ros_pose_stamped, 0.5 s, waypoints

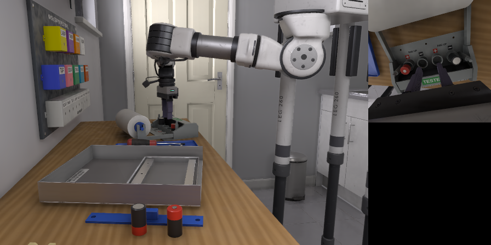R 356 -564 75, 0 0 -100, -3 -100 0, 37. Base. Camera 861 564 278, -45 -87 -19, -89 46 -1
pose: {position: {x: 0.3559, y: -0.5643, z: 0.0749}, orientation: {x: -1.000, y: 0.014, z: 0.002, w: 0.001}}
gripper: {position: 0.0371}
base: {forward: 0.0000, left: 0.0000, turn_left: 0.000}

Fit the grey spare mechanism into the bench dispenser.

pose: {position: {x: 0.3564, y: -0.5643, z: 0.0189}, orientation: {x: -1.000, y: 0.014, z: 0.002, w: 0.001}}
